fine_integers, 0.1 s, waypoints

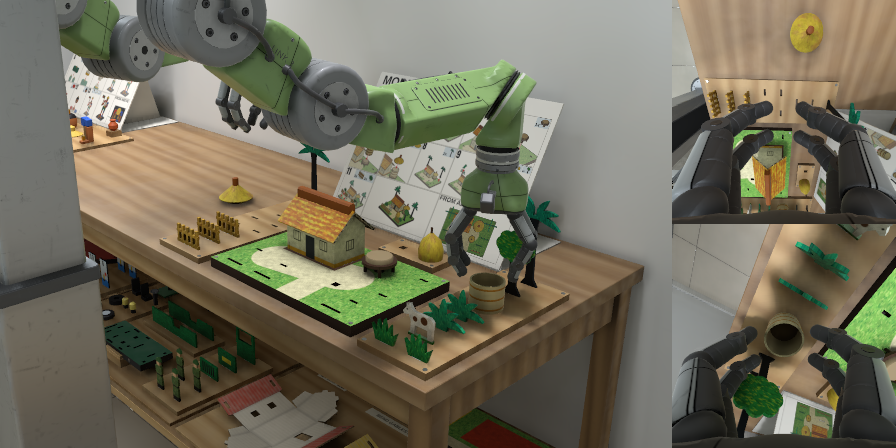R 483 -255 68, 0 0 -100, -50 86 0, 57, tips 19 -36 146, 18 37 147, -18 37 147, -18 -37 147. L 472 300 187, 0 0 -100, 100 1 0, 24, tips 19 20 147, 18 -20 147, -18 -20 147, -18 20 146. Base. Camera -409 -874 535, 64 68 -35, 73 -69 0
48285,-25520,6766,8183,-30318,7,5695,1855,-3628,14635,1842,3668,14666,-1842,3656,14663,-1842,-3667,14655,47164,29974,18691,22140,22267,41,2391,1880,1983,14665,1842,-2008,14682,-1842,-1974,14650,-1842,1967,14606,0,0,0

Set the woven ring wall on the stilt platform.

48322,-25419,4470,8185,-30327,3,4830,1855,-3180,14615,1842,3002,14648,-1842,2990,14645,-1842,-3100,14637,47183,30064,18654,22139,22265,33,2440,1882,1974,14664,1842,-2018,14677,-1842,-1961,14642,-1842,1956,14611,7,7,1
